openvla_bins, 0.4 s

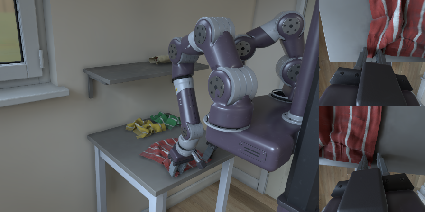R 215 218 1184, -32 80 51, 58 -26 77, 30. L 67 256 1059, -21 77 60, 86 -15 49, 30. Base. Camera 1407, 5 -94 -35

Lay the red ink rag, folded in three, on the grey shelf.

131 124 131 127 128 127 97 124 126 124 128 128 128 97 128 128 128
